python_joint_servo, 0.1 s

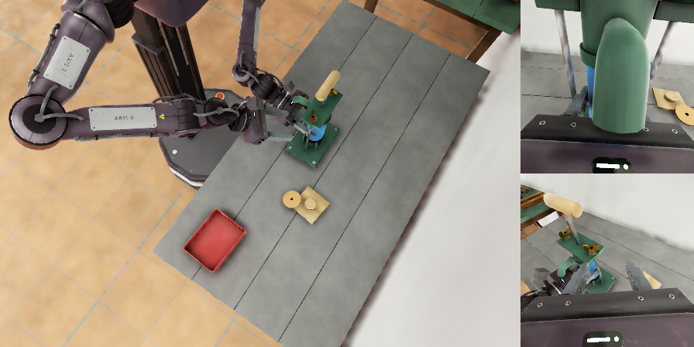R joints 84 77 -119 128 1 -15 73, 482 -138 1065, 65 57 -50, 66 -75 0, 60. L joints 9 6 -67 72 60 -14 23, 523 -1 887, 97 1 -25, 1 -100 0, 57. Torso joints 853. Base. Camera 697 -558 1974, -20 28 -94, 83 56 -1
right.servo_j([1.461, 1.349, -2.078, 2.241, 0.024, -0.259, 1.267])
right.gripper.move(0.060)
left.servo_j([0.149, 0.100, -1.173, 1.248, 1.046, -0.244, 0.407])
left.gripper.move(0.057)
torso.move(0.853)
base.move(0.000, 0.000, 0.000)

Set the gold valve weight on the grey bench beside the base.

right.servo_j([1.458, 1.349, -2.080, 2.241, 0.030, -0.259, 1.262])
left.servo_j([0.158, 0.114, -1.193, 1.282, 1.065, -0.266, 0.397])
left.gripper.move(0.040)
torso.move(0.855)
